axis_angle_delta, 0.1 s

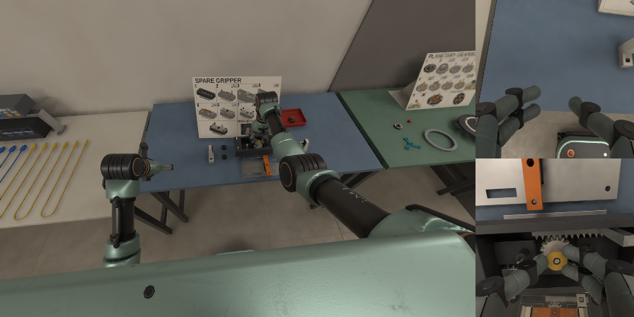R 636 -164 875, 0 0 -100, -1 100 0, 14, tips 0 -16 145, 12 16 146, -12 15 146. L 482 260 947, 48 0 -88, 0 -100 0, 31, tips 0 24 145, 12 -24 146, -12 -24 146. Base. Camera 124 -6 1530, 54 -5 -84, -10 -100 0

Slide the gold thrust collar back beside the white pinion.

right position: 0.0 0.0 -0.4; gripper: 0.0; thumb: 0.0 0.8 -0.3; index: 0.0 -0.6 -0.2; middle: 0.0 -0.7 -0.2
left position: 0.0 0.0 0.0; rotation: 0.87 0.49 0.01 0.1; gripper: 3.1; thumb: 0.0 0.0 0.0; index: 0.0 0.0 0.0; middle: 0.0 0.0 0.0
base: 0.0 0.0 0.0
